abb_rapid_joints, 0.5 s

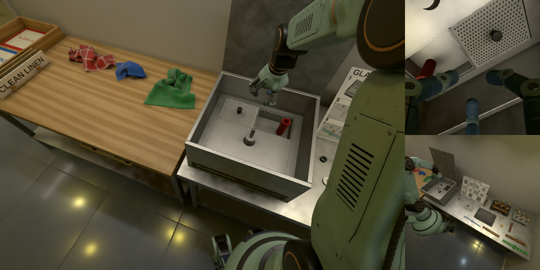R joints 10 20 104 1 37 -11, 503 -95 209, 18 -4 -98, 98 1 18, 41, tips 0 -28 146, 24 14 146, -25 14 147. Torso joints 280. Base. Head -8 58. Camera 41 201 736, 52 -7 -85, -14 -99 0
MoveAbsJ [10.2,20.2,104.3,1.1,37.4,-10.9], vmax, fine, tool0;
g_MoveTo 40.6;
Set_thumb [0.0,-28.3,146.3];
Set_index [24.4,14.2,146.2];
Set_middle [-24.7,14.0,146.6];
Set_torso [279.8];
Set_base [0.0,0.0,0.0];
Set_head [-8.0,58.0];

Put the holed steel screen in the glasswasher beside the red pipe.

MoveAbsJ [21.6,7.3,122.1,-5.0,15.7,-15.5], vmax, fine, tool0;
g_MoveTo 40.4;
Set_index [24.5,14.4,146.1];
Set_middle [-24.9,14.0,146.5];
Set_base [-0.2,-0.1,0.0];
